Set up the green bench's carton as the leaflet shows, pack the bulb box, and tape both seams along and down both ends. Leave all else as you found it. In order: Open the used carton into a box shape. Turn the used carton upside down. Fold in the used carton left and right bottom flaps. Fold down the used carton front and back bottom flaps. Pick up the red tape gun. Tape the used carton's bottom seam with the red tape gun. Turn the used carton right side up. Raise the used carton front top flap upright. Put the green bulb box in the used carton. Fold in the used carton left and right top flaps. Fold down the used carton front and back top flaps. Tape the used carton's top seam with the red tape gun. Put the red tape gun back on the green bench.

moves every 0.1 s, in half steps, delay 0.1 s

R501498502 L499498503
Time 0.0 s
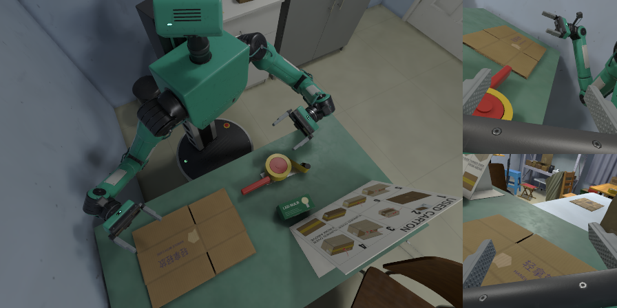C566 R428681256587508452458461418110e374741349 L547677344421506439440472575110e592725454

R522498503 L517498520
R556498505 L544498544
R578496508 L563500561
R585496508 L566500566
R582498506 L564498565
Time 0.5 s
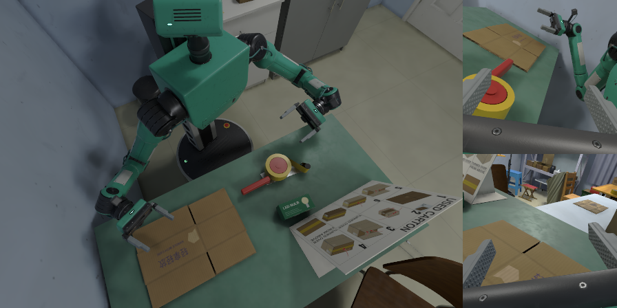C566 R444681257587508452458461418110e376742346 L558677355421507439440472575110e591722467

R582498505 L564498565
R582498506 L548498549
R582496506
R560498503 L503498503
hold
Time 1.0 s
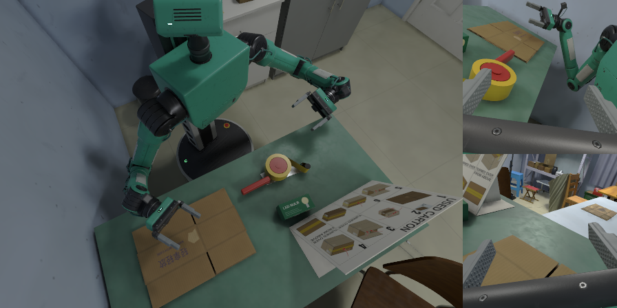C566 R466681258587508452458461418110e380744337 L568677365421507439440472575110e590719476

R501498502
L497498503
hold
R500494500 L498494501
R498482501e506488500 L498482501e497488497
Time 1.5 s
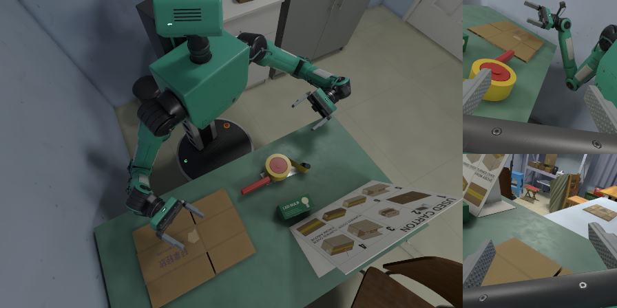C566 R466681258587508452458461418110e381744336 L568676365421507439440472575110e590719476

R498466501e508470504 L498466501e497470497
R499454503e503458501 L499454503e499458498
R499446503e499454490 L499446503e503454497
R498450501e497456492 L498450501e503456497
R498456501e499458498 L498456501e502458499
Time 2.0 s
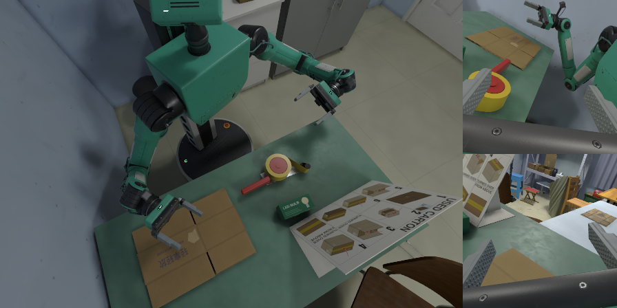C566 R466668258587508452458461418110e381733335 L568663365421507439440472575110e591708475

R499456503e500460500 L498456501e500458500
R499456503e500458500 L499456503e500458500
R498460501e501460504 L499462503e498460501
R498472501e503464514 L499472503e494466502
Le496482501
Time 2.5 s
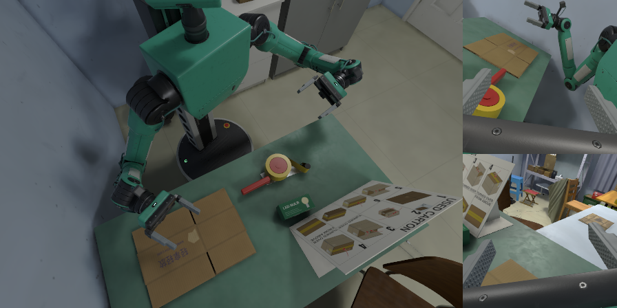C566 R465658258587508452458461418110e381722336 L568653365421507439440472575110e590697476

L500496500
hold
hold
hold
hold
B497501493
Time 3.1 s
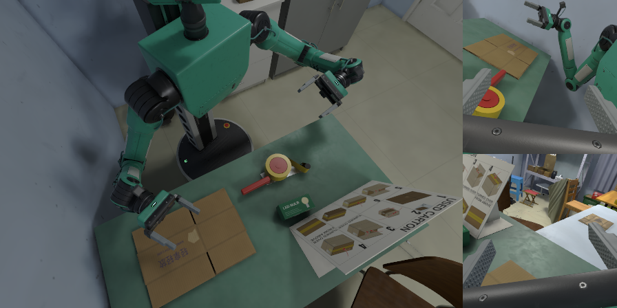C566 R465659258587508452458461418110e381721337 L568654365421507439440472575110e590697476

B492504482
B487506470
B482509459
B477511447
B474513439
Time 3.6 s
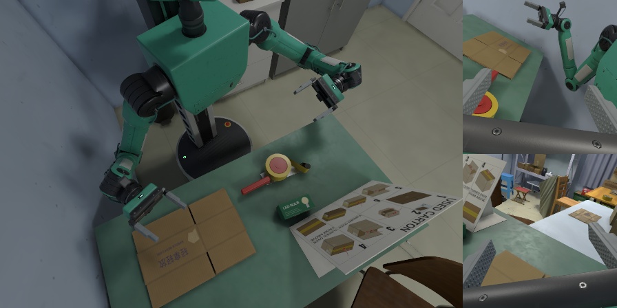C566 R443659267580508441448461424110e370721356 L558654360414507450450472582110e595697467

B471515432
B469516428
B468517425
B468517424
B469516426
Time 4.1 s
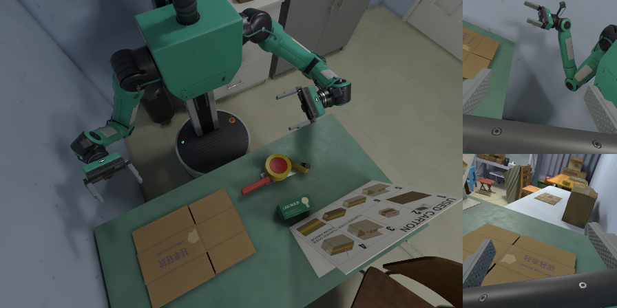C566 R400658296561508421429461441110e354721401 L536653354403507475474472592110e600697447

B470515429
B473514437
B477512446
B481509455
B485507466
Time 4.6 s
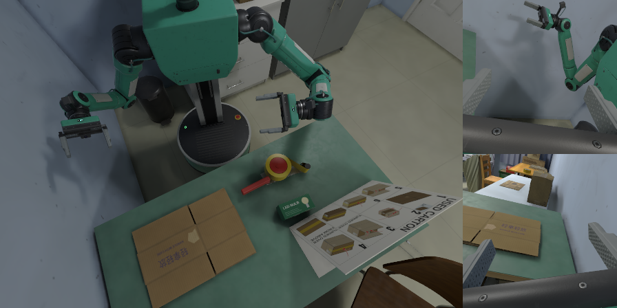C566 R371658328542508410418461459110e350721441 L517654354400507497496472596110e600697430

B490504477
B496502490
hold
hold
hold
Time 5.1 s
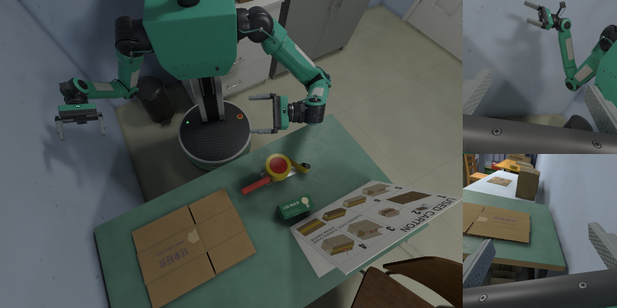C566 R367659334538508408416461462110e350721448 L513654354400507502500472596110e600697426

hold
L499498504
hold
hold
R490482482487508513500
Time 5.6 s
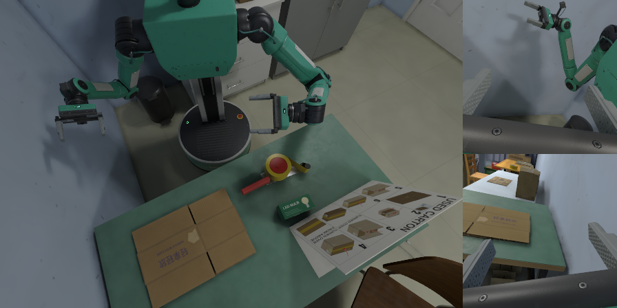C566 R367658334537508407416459463110e350721448 L513654354400507501500472596110e600697427

R478464459475516527500
R471440438462524544500
R468418428452532558500
R469402432450538565500
R477394444450540565500
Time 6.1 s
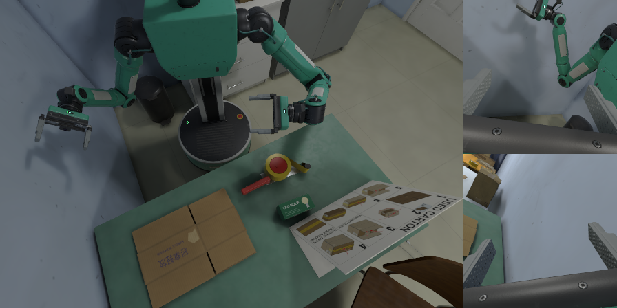C566 R359638316514481403444417508110e348721429 L513654354400507501500472596110e600697427

R486388458451542567500
R496384470452544566500
R506380479454546566500
R516378491456546565500e503474408
R526380502458548563500e503470413
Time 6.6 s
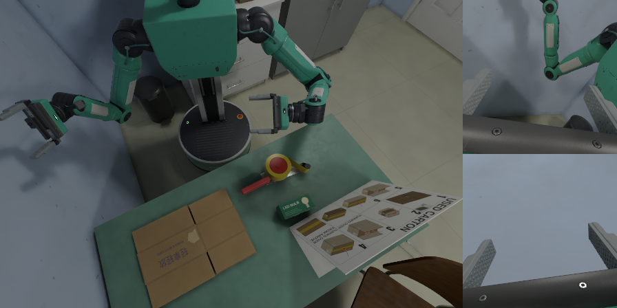C566 R361606309499444417514418555110e350717403 L514654354400507501500472596110e600697427

R535382511458550563500
R546386518457552561500
R552392525458550558500
R546416525467542547500
R535442522477530533500
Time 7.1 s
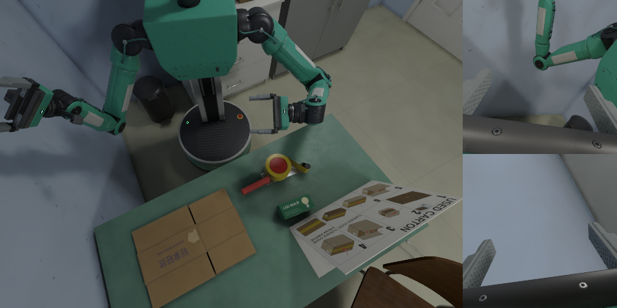C566 R372581312503420441570459559110e352708382 L514654354400507501500472596110e600697427

R520470515487516517500
hold
hold
hold
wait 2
R499498503
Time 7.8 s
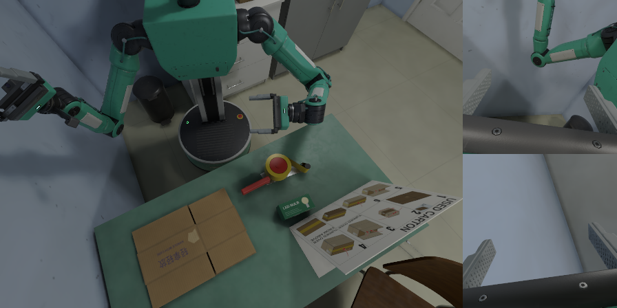C566 R374577314505417445577468556110e352706380 L514654354400507501500472596110e600697427

R497496505
hold
hold
hold
R515490520489496506500
R534482539477490514500
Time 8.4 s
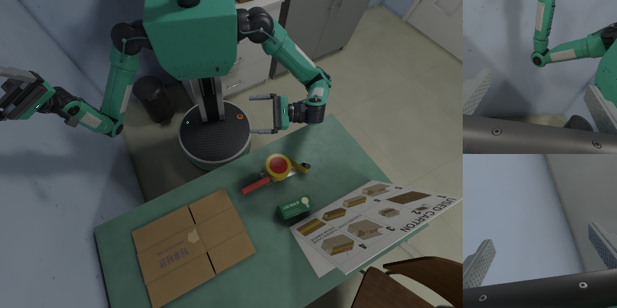C566 R376576316507415448576471558110e352706380 L513654354400507501500472596110e600697427

R552478563468482523500
R566478584458478531500
R569486595452478533500
R569500595450486533500
R573514575447514537500e519502487
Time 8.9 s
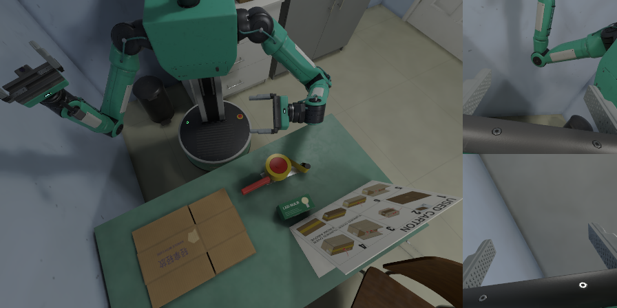C566 R392573337537408487567517572110e352706379 L513654354400507501500472596110e600697427

R581524553441544538500e523502482
R590536536437558540500e520498483
R593544526437558540500e512494485
R594552517437556540500e504492486
R593562507435554540500
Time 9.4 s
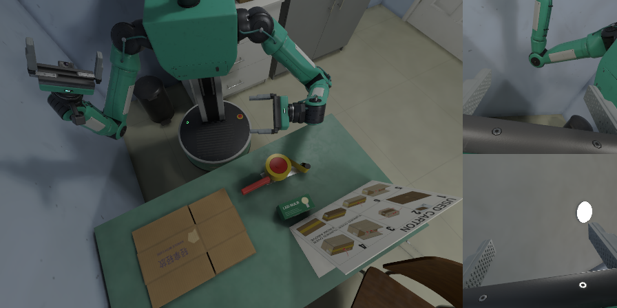C566 R417583346568428509572569511110e357706375 L514654354400507501500472596110e600697427

R593570494436552542500
R590576485435552547500
R584582472434550549500
R576588462435546551500
R568592452438544554500
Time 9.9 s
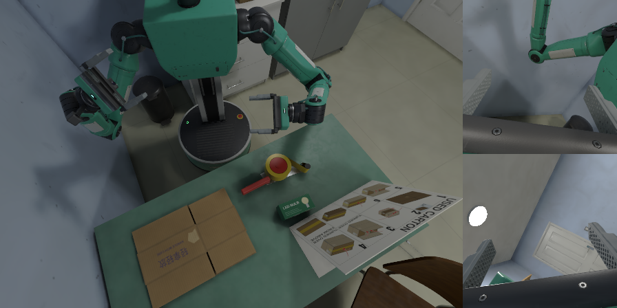C566 R438602342593464505533577445110e351699373 L514654354400507501500472596110e600697427

R557594443440542560500
R541594438441540564500
R527594434444536565500e464440480
R511590433451532567500e473440477
R498582435457528567500
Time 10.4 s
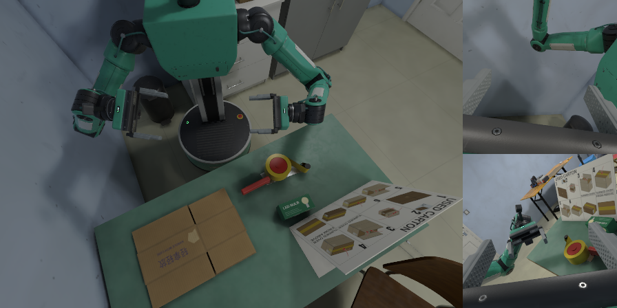C566 R451630324594521473468529410110e340684368 L514654354400507501500472596110e600697427

R490562451468522557500
R487540468480516540500
R491520484490508522500
hold
hold
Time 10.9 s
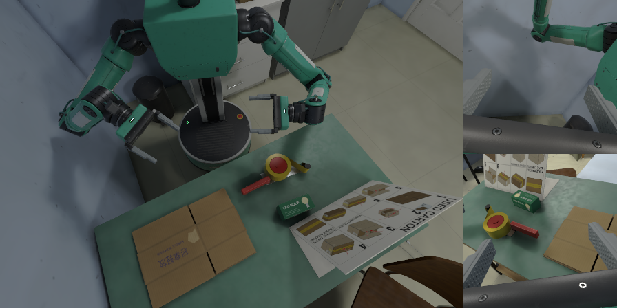C566 R449641316580543457452500412110e338676364 L514654354400507501500472596110e600697427

hold
R499498503
R499496503
R499488503e502490499 L499488503e499490498
R499472503e502474499 L499472503e499474498
R499458503e502462499 L499458503e499462496
R499456503e502460499 L499456503e499458496
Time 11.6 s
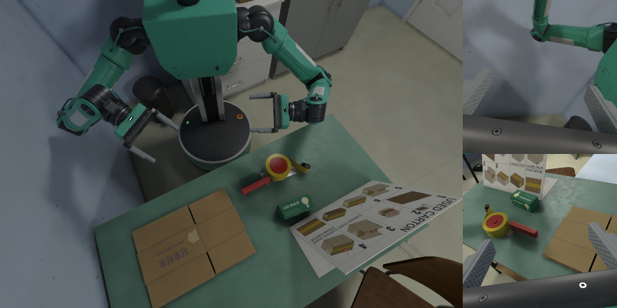C566 R449635316580542457452500412110e338670364 L513648354400507501500472596110e600692427

R501464502e503466501 L501464502e497464499
R501480502e501480502 L501480502e498478501
hold
hold
hold
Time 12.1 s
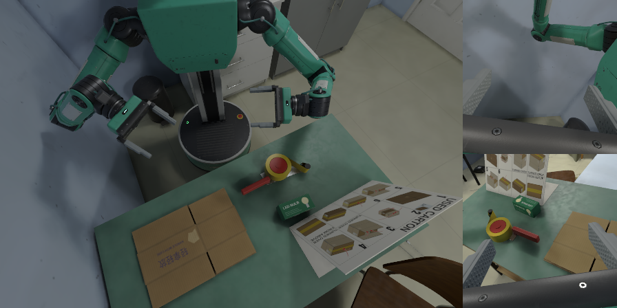C566 R449631316580543457452500412110e338666364 L514644354400507501500472596110e600687427

hold
R497502497500502500460 L499502498499500498460
R484524470501506502460 L495524472501498485500
R471548438503512503460 L490548444503496470500
R465560421506514504460 L489558430501496464500
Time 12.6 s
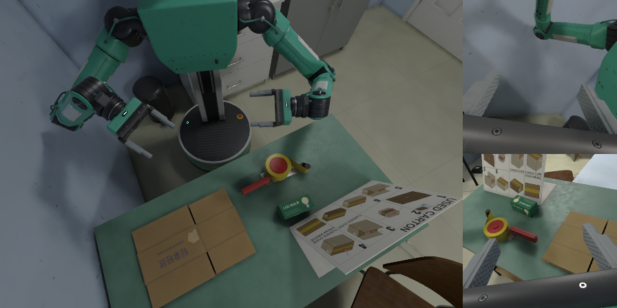C566 R447634311578544455450500414076e337667366 L513647350401514501496471596072e601684421

R463560422504514505460 L491560429500496462500
R464560423504514505460 L492560431502494461500
R465558425503516503472 L493558433502494461500
R465558425503516503500 L494558432500494462500
R464560423504516505500 L494558432500494462500
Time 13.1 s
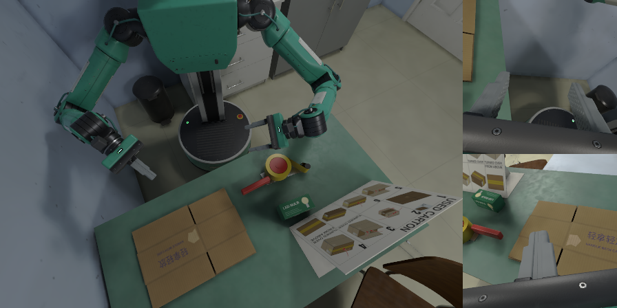C566 R437653287568549446437502422000e338671369 L511666328414551497481474595070e598677404

R464560423504516505500 L494558432500494462500
R465558425504514505500 L496558432502494461500
R464558423504514505500 L496556432502496461500
R466558423503516503500 L496554432501496464500
R465558425503516503500 L496554432501494464500
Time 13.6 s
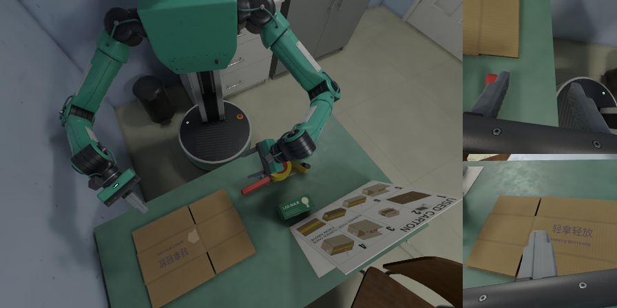C566 R428669267559554440428502430000e342674367 L510681310434575496470479593070e589671386

R465558425504516505500 L499554433500494462500
R464558423504516505500 L499554433500494462500
R466558423504516505500 L498554431500494462500
R464556423504516505500 L498552431500496462500
R465556425503514503500 L499550433500496462500
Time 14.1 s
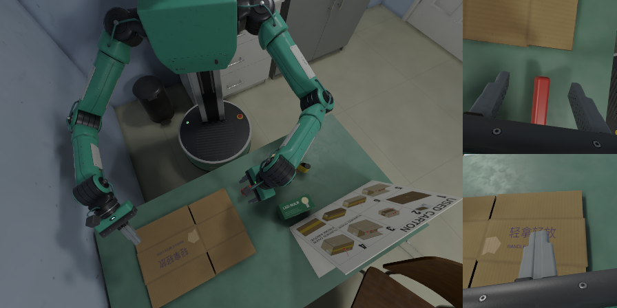C566 R417688243547560435418501443000e351675361 L509698288468594495459491591070e574664370

R465556425503514503500 L499550433501494464500
R467558425504516505500 L500546437501494466500
R466554423504516505500 L500528462499498479500
R468550430504514505500 L501508491497500492500
R482528459501510504500 L501498504
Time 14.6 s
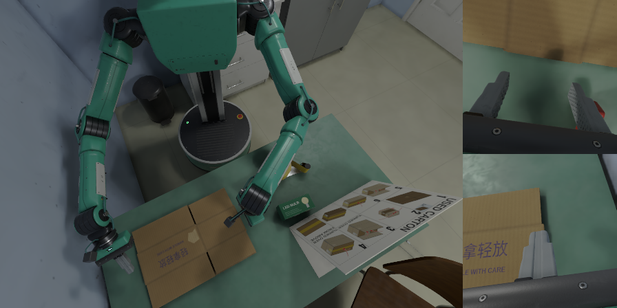C566 R408705222536564432411501454000e366672351 L509708275491599496455500589070e560659360

hold
hold
R499496503
hold
hold
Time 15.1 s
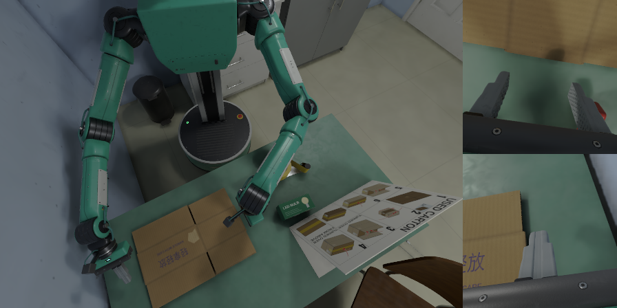C566 R407706221534564431410500456000e368671350 L509707276491599495455500589070e560659360

R503494503
R505494503 L501498504
hold
hold
hold
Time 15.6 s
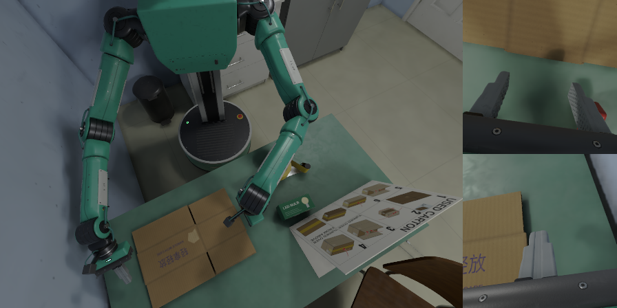C566 R408706220534564431410500456000e368671349 L509707276491599495455500589070e560659360

R503532508 L496532508
R504562511 L492562513500498500500
R503556509500498500500 L493554511
R503526503 L497528505
R501514504 L501514504
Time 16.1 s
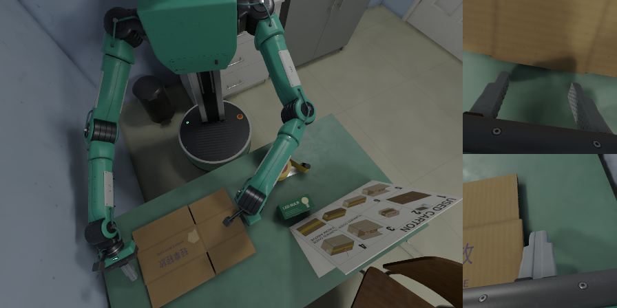C566 R408717222535564432411500455000e370674351 L507718277491599495454500589070e559664361

R501510504 L501512504
L501508504
R501500502
hold
hold
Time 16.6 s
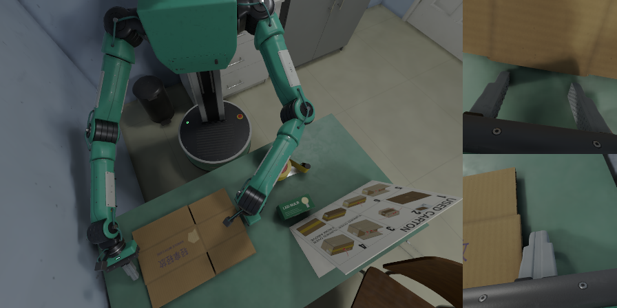C566 R408718222535564431411500455000e371675351 L507719277490599495455500589070e559664361

hold
R501500502
R501502502
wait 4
R501498504
hold
hold
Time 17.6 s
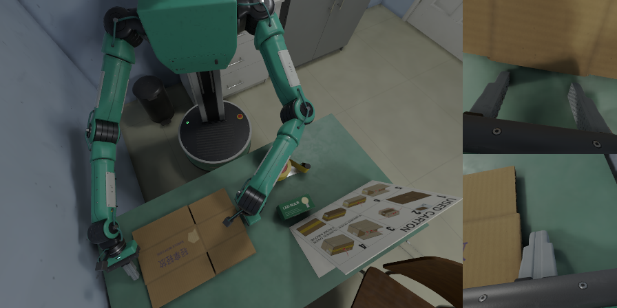C566 R408719222535564431411500455000e371675351 L507719277491599495455500589070e559664361

R501498502
hold
hold
R501500502
R501502502
hold
R501500504
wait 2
R503496503 L501502502
R506494504 L498496501
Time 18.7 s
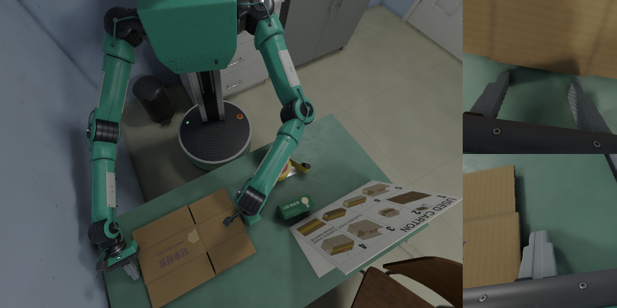C566 R408720222534564431411500455000e371675351 L507719277491599496455500589070e558664361

R513492508 L493496498
R519494513 L491496497
R520496515 L491496499
R519496513 L491496499
R511498509
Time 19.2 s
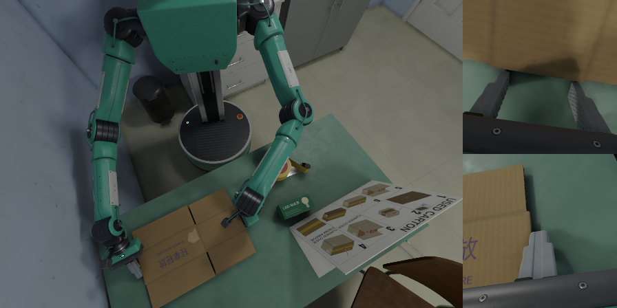C566 R412719224534564431411500455000e370677352 L505719276491599495454500589070e557663360

hold
hold
R515490508 L494496500
R518482511
R520466510 L491496499
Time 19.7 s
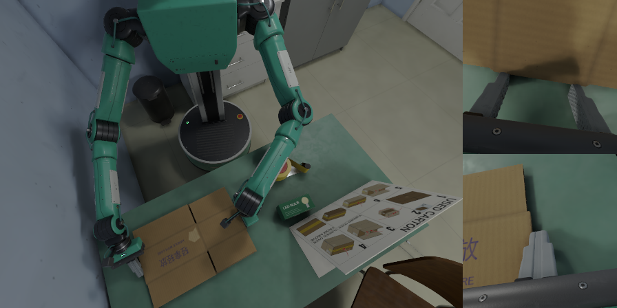C566 R412717224533564431410499456000e369677352 L506719276492600496455500589070e556663360

R520452508 L489496497
R520438508 L484496495
R520428510 L479496494497500505500
R525416513e499484490 L474496492494500508500
R530410515 L469494489492500513500
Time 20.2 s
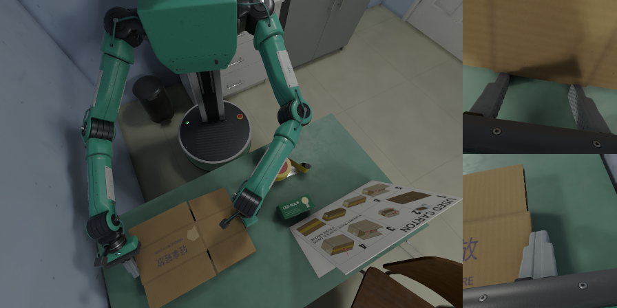C566 R414703225533564431410499456000e365673351 L504719275491600496455500589070e555663360

R540414520 L463494485490500522500
R546424525 L461494484486500528500e495526510
R546444525 L461494485484500533500
R543466522 L464494487482500535500
R540478518 L468496487482500535500
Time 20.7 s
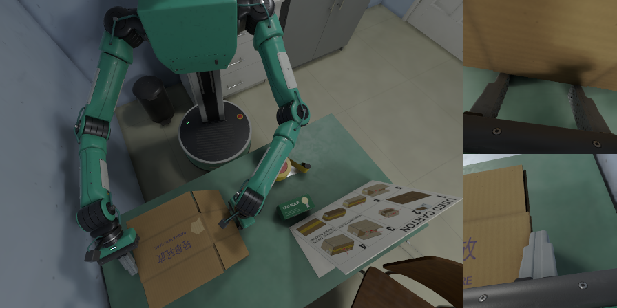C566 R424682230534564431411499455000e365669349 L496718271467593484455500589070e557670363

R533480516 L473496488484500533500
R533482518 L472496490484500533500
R536488520 L472496490484500533500
R536494520 L471496489484500533500
R533496518 L471496489485500530500
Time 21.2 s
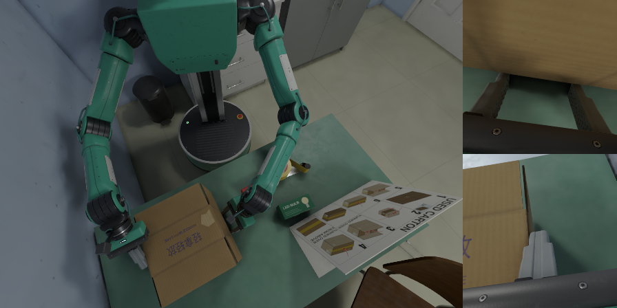C566 R433679235534564431411500455000e367669349 L489717268442576471455500589070e558679369

R521498512 L481498494489500518500
R508496506
hold
hold
R458502482500500500540 L506492504506500487460
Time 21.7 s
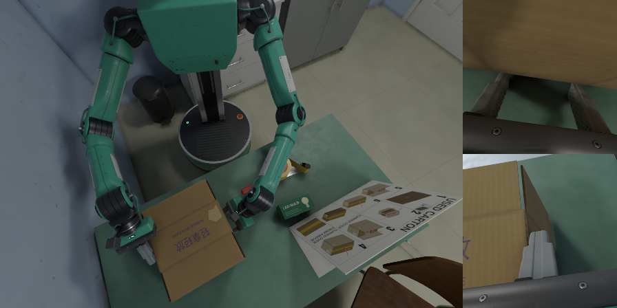C566 R436679236535564431411500455000e368670349 L486717266436569467454500589070e557681371

R418506462500500500540 L513484508513500475460
R398514454500500500540 L515468508512500473460
R404522458500500500535 L518456511511500475460
R406530466 L525434511
R408526478 L530416509
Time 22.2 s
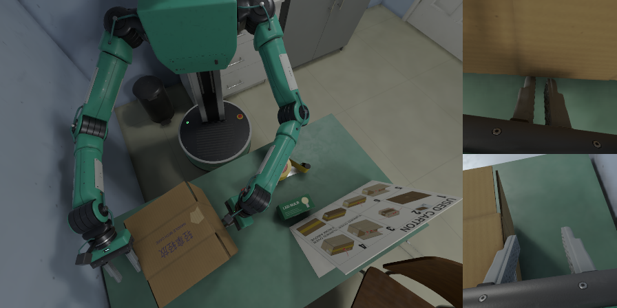C566 R411683225535564432411501455056e363665349 L490707269451583475454500589000e560671365

R415492511494498502500 L544414511
R428462549491494503500 L556418511
R441464576482488504500e418528565 L565424512e533474504
R454482589474484504500 L562432509
R459496594470480504500 L540460506502500499500
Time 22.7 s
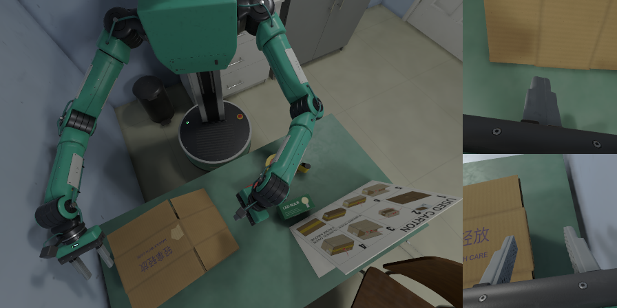C566 R392679237539556427415492449056e343670363 L505686271451583475455501589000e571663367

R464496594468478504500 L513486502
R463496597468478504500
R463496597468478504500
R464496596468478506500
R469496590468480506500
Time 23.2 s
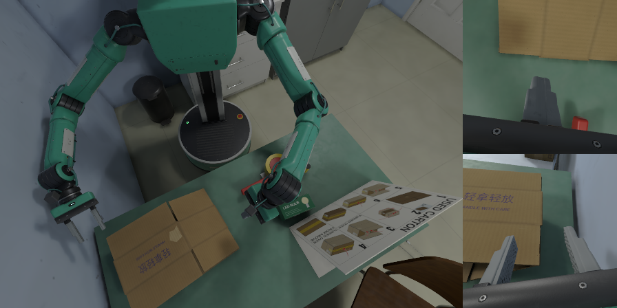C566 R382678260550537422426473439056e320671392 L507685271451584475455500589000e571662367

R478498579468480506500
R490504564467480509500
R502508546466482513500
R516512530468484517500
R530516513470486518500
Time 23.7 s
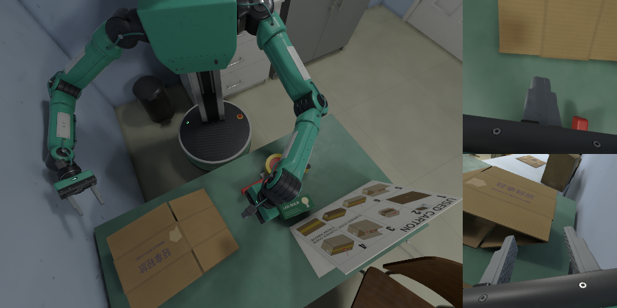C566 R379679277561519424441447439056e318678408 L507685271451584475455500589000e571662367

R537518503470488518500
R541518497468488519500
R544518494469490521500
R546520493469490521500
R544520494469488521500
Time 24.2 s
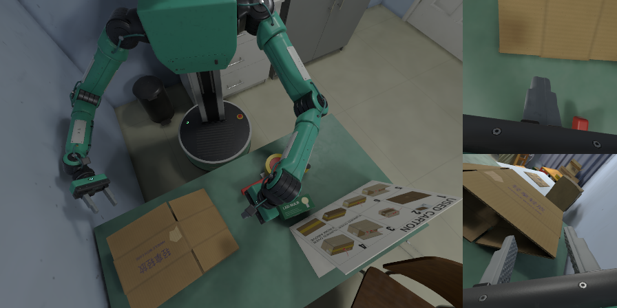C566 R389685277567510427459422452056e332694406 L507685271451584475455500589000e571662367

R544520494469488521500
R546520493471490520500
R546520493471490520500
R544520494469490521500
R542520494469490521500
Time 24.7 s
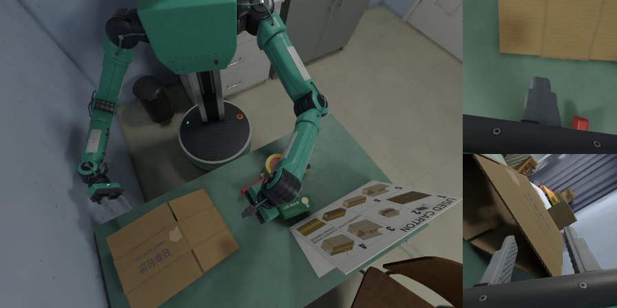C566 R401691275574503433480406474056e347705402 L507685271451584475455500589000e571662367

R544520494470490523500
R544522494472490522500
R540520495473490520500
R525510498483492512500
hold
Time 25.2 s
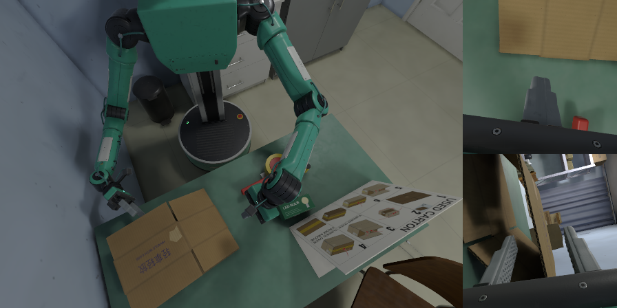C566 R413697273580500440500400500056e357709397 L507685271451584475455500589000e571662367

R501498502
hold
hold
hold
R530498496500492500500
R561498488500484500500
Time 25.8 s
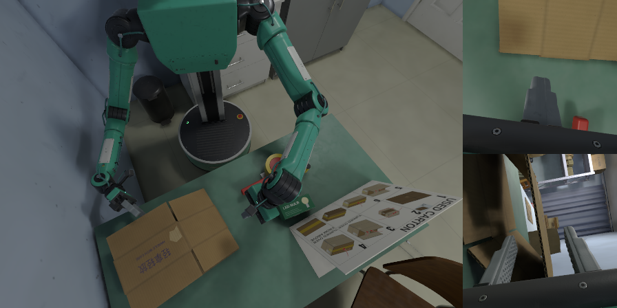C566 R415698272582500442500400500056e358709395 L507685271451584475455500589000e571662367

R570498475500488500500
R559498470
R534496482
hold
hold
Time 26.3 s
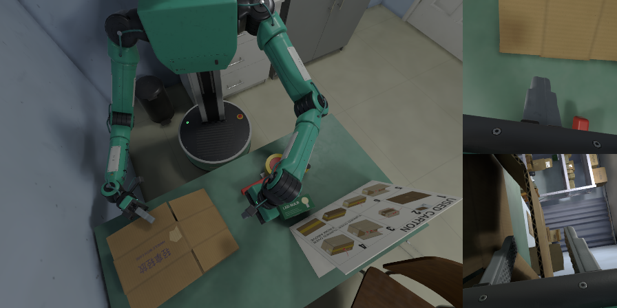C566 R428698267585500447500400500056e365708387 L507685271451584475455500589000e571662367

R499498503
hold
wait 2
R498498501
hold
R501498502
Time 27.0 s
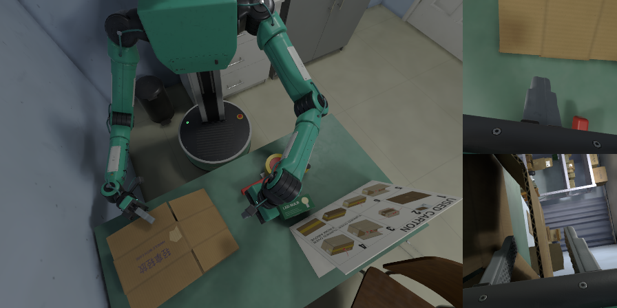C566 R427698267585500447500400500056e365708387 L507685271451584475455500589000e571662367

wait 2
R501498502498500501460
R501498502498500501460
R501498502500500500460
R501498502500500500467
hold
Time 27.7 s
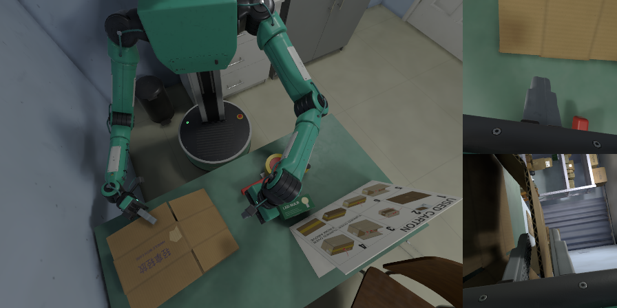C566 R427698267585500447500400500005e365708387 L507685271451584475455500589000e571662367

hold
R501496502500500500500
hold
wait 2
R508462510515502506500
R516428516528504514500
